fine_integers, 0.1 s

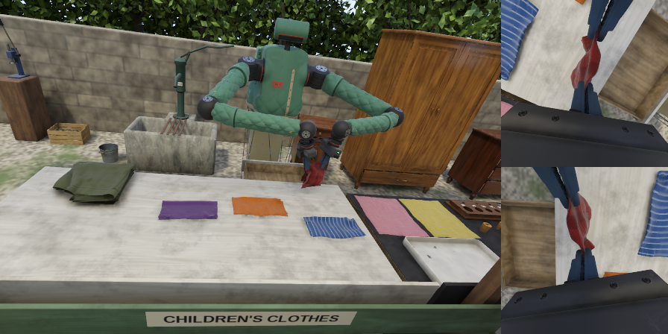R 742 53 971, -7 25 -97, 96 27 0, 4. L 715 144 972, 7 -25 -97, -96 -27 0, 3. Base. Camera 1838 -406 1565, -86 14 -48, 9 99 12
74190,5329,97127,-17654,-23304,-2308,354,71511,14355,97198,23663,-17853,3122,350,0,0,0

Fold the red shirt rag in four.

73185,4821,97183,-19403,-22009,-2519,0,71938,14242,97146,22166,-19461,2922,0,-10,-5,-1
